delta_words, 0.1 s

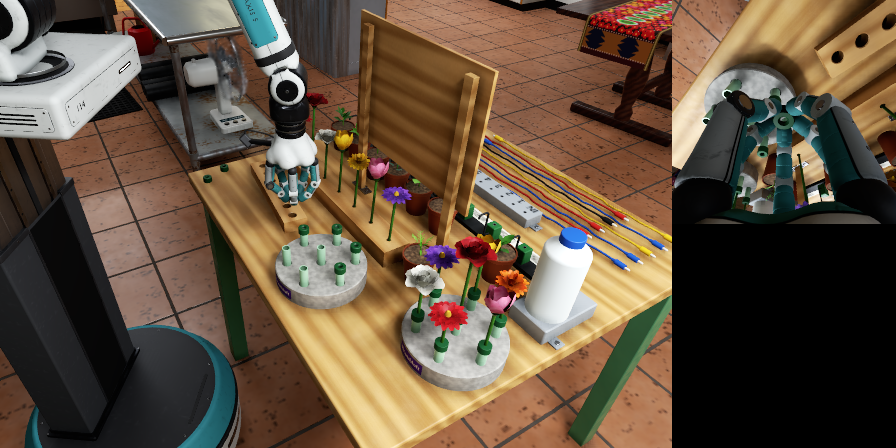R -84 615 894, 0 100 1, 92 0 38, 18, tips 0 -18 146, 17 -5 147, 10 14 146, -9 14 146, -16 -5 147. Base. Camera 1578, 1 61 79, 100 -1 0

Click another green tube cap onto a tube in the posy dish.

R right 31 up 12 near 43 tipaway 0 close 15t500508496i486503492m492489492r506489493l514506491 B500500500
